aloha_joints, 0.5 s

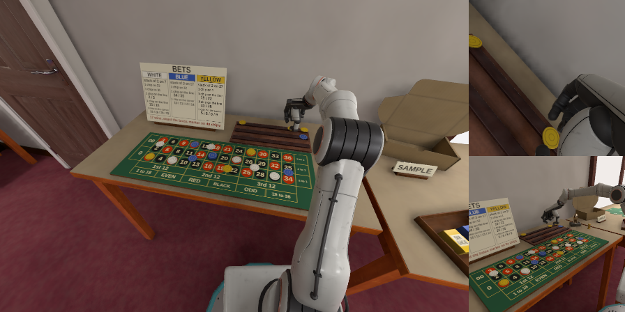R joints 18 34 67 6 53 -47, 804 -158 48, 0 1 -100, 100 10 0, 29, tips 23 32 155, 23 102 157, 9 62 106, -14 57 94, -30 56 84. Torso joints 335. Base. Camera 25 154 565, 73 -1 -69, -2 -100 0
[0.307, 0.601, 1.172, 0.101, 0.927, -0.816, 0.21, 0.023, 0.032, 0.155, 0.023, 0.102, 0.157, 0.009, 0.062, 0.106, -0.014, 0.057, 0.094, -0.030, 0.056, 0.084, 0.335, 0.000, 0.000, 0.000]

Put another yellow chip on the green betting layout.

[0.325, 0.681, 1.087, 0.105, 0.925, -0.835, 0.21, 0.023, 0.031, 0.155, 0.023, 0.102, 0.157, 0.009, 0.062, 0.106, -0.014, 0.058, 0.093, -0.030, 0.056, 0.084, 0.335, 0.000, 0.000, 0.000]
